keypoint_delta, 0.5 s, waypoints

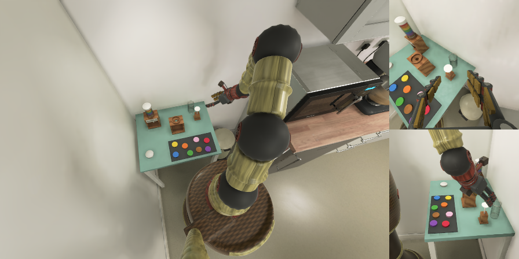R 112 843 664, -51 79 35, 58 2 81, 72. Camera 1086, 0 88 47, 100 0 0

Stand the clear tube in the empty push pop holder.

R367569597518516475501511486
